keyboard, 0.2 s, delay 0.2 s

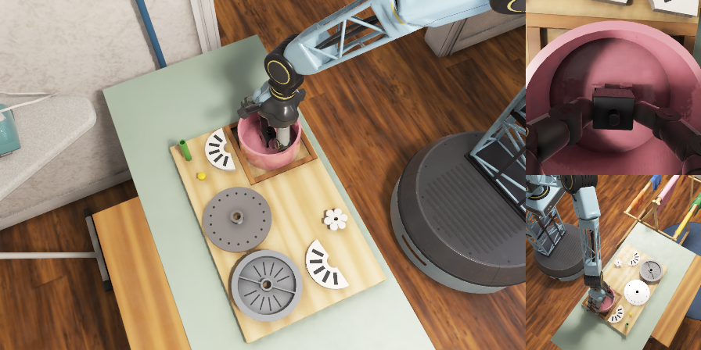R -17 997 591, -17 98 -1, -40 -6 92, 34, tips 0 -29 175, 30 95 177, 0 28 177, -30 104 173. Camera 1076, -3 90 43, 100 3 0

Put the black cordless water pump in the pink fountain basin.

> a1 f3 w1 k1 x15
